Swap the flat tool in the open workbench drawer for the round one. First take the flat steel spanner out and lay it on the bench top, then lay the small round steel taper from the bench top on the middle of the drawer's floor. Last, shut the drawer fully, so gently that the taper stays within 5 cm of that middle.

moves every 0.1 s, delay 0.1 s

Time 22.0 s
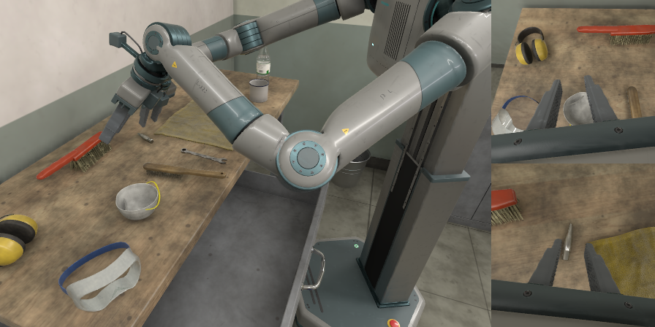C535 R410640508461587531563500578039e501573543 L421596413438579507512500599039e527582368

R498501500
hold
hold
hold
hold
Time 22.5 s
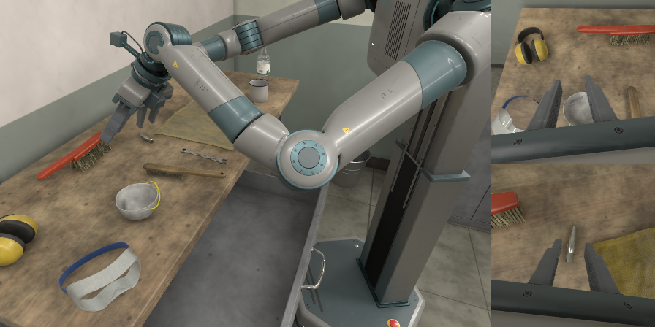C535 R409640508461587531563500578039e501573542 L421596413438579507512500599039e527582368

hold
R502498501
L501498502
hold
R502498500
hold
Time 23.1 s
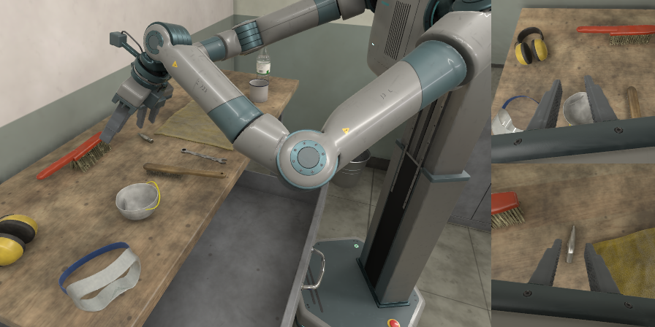C535 R409640508461587531563500578039e501573542 L421596413438578507512500599039e527582368

L502499500
hold
R501500501
R500505502
R497514503500501500500
R494527506500502500500
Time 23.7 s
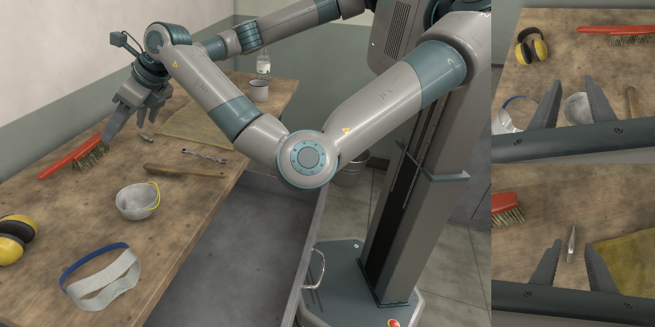C535 R409641508461587531563500578039e501574542 L421596413438578507512500599039e527582368

R491535508500503500500e498502474
R491536508e499502473
R492529507
R495520505
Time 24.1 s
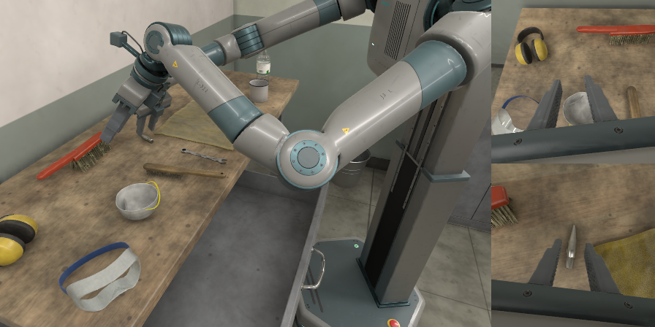C535 R406652510462587532565500576039e501575535 L421596413438579507512500599039e527582368

R498512503
R500505502
hold
hold
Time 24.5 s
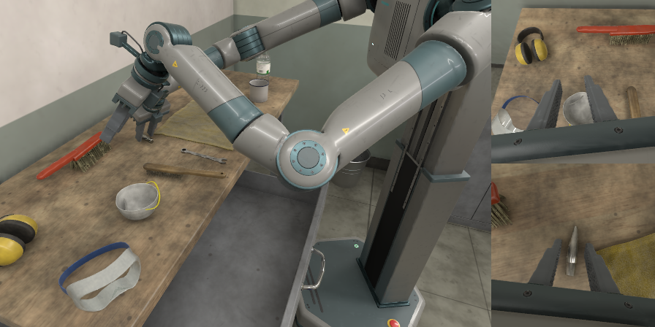C535 R405656511462587532565500576039e501576533 L421596413438578507512500599039e527582368

R502499501500500500460
hold
hold
hold
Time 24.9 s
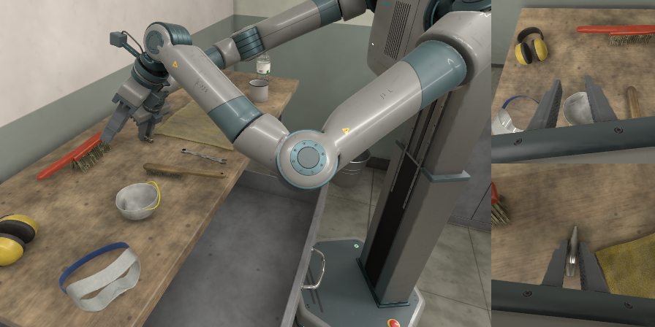C535 R405656511462587532565500576017e501576533 L421596413438579507512500599039e527582368

R502497500
R503493499
R504486498
R505475497
R506468497
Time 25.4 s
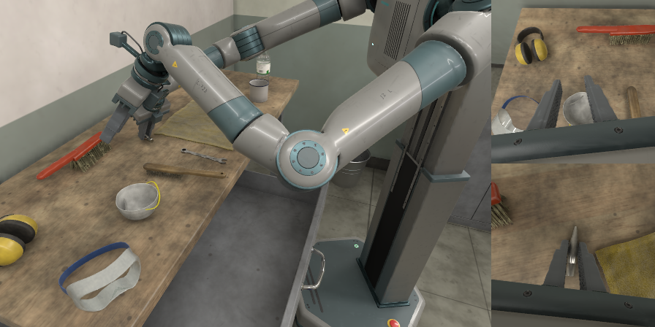C535 R405653511462587532565500576017e501575535 L421596413438579507512500599039e527582368

R506469497
R506476497
hold
hold
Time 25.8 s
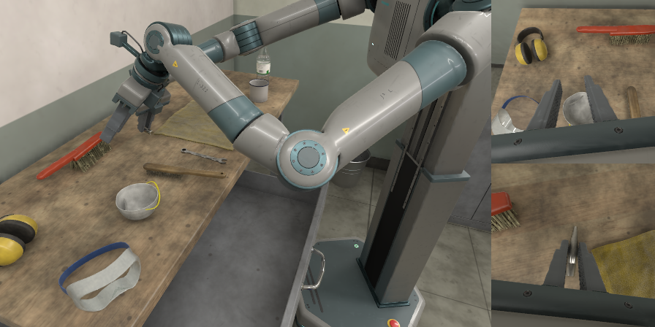C535 R407645510462587532565500576017e500572539 L421596413438578507512500599039e527582368

hold
hold
R506497495
R512496489
R524495478500499500500
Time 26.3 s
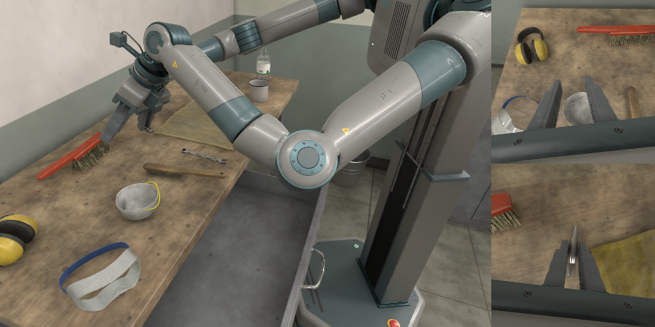C535 R407645509462587532565500576017e500572539 L421596413438579507512500599039e527582368

R534494467500498500500
R544492458500496500500
R549491453500494500500
R553491450500492500500
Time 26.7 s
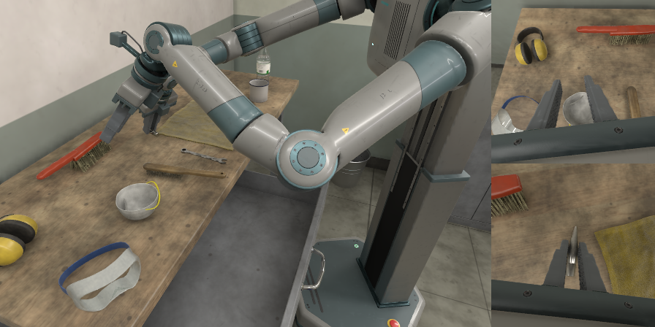C535 R419643497460587531562500579017e501575541 L421596413438579507512500599039e527582368

R554491448500491500500e500503492
R553491447500491499500e497497488
R553491447500490499500e496495484
R552491446500490499500e494489480
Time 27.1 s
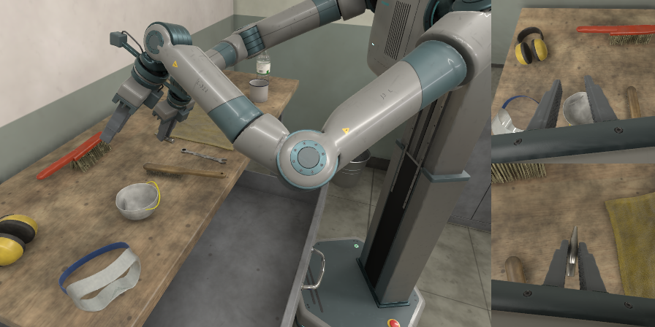C535 R434641482458586527555501584017e501575539 L421596413438578507512500599039e527582368

R553492445500489499500e495490477
R552491445500488500500e493486473
R551492445500488499500e493485468
R551492445500487499500
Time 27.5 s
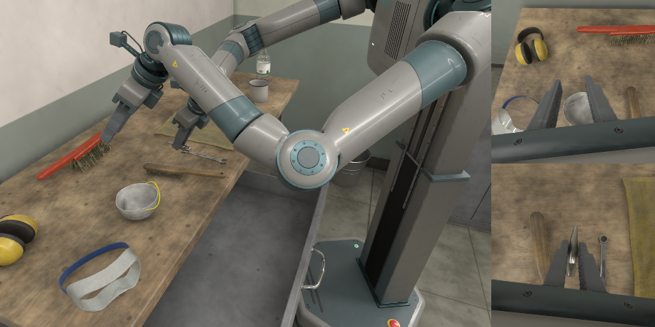C535 R450638465455586522544500590017e499572532 L421596413438579507512500599039e527582368

R550491445500487499500e496487463
R550491445500487500500e497486460
R550492444500486500500e499487458
R550494444500486500500
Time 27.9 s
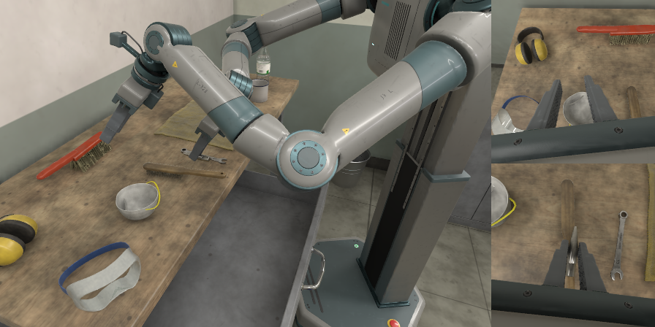C535 R465636447452586516531500595017e498567520 L421596413438579507512500599039e527582368

R549498444500486499500
R546503446500486500500
R543509449500486500500
R537517453499487500500
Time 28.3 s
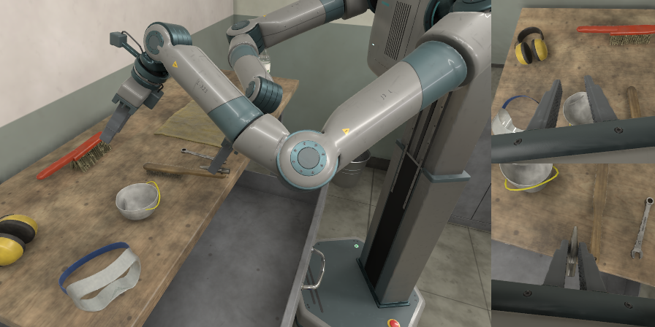C535 R482636428450587508514499599017e501568506 L421596413438579507512500599039e527582368

R531524459499488500500
R524533465499488500500
R517540471499487500500
R511549477499486500500
